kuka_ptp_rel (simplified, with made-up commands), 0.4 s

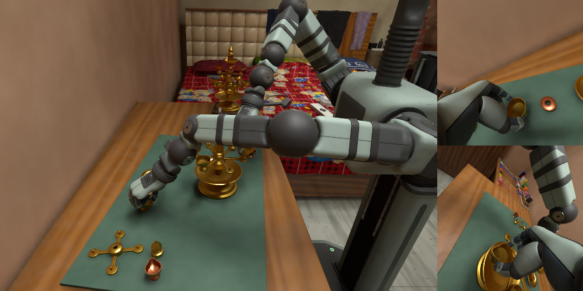R joints 145 16 50 121 20 -7 -36, 418 27 157, 0 1 -100, 57 82 0, 22, tips 13 15 104, 12 61 105, 5 37 53, -8 36 47. L joints 103 13 60 61 50 10 -6, 694 121 39, 12 -24 -96, -89 -46 0, 21, tips 13 -15 104, 13 -61 105, 6 -36 61, -8 -34 54. Torso joints 618. Base. Camera 508 693 547, -2 -87 -50, -100 1 2

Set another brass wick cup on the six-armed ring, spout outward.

R: PTP_REL {A1 -0.61, A2 -0.26, A3 -0.28, A4 0.19, A5 -0.22, A6 0.89, A7 -0.19}
R: GRIP(6.6)
R: SET_thumb({thumb_x -0.7, thumb_y -2.1, thumb_z 0.5})
R: SET_index({index_x 0.0, index_y 1.4, index_z 0.3})
L: PTP_REL {A1 1.56, A2 0.17, A3 0.41, A4 0.70, A5 1.28, A6 -0.69, A7 0.29}
L: GRIP(5.7)
L: SET_thumb({thumb_x 0.8, thumb_y -2.3, thumb_z -1.2})
L: SET_index({index_x 0.4, index_y 1.0, index_z -0.3})
L: SET_middle({middle_x 0.0, middle_y -0.1, middle_z -2.1})
L: SET_ring({ring_x 0.0, ring_y -0.1, ring_z -1.3})
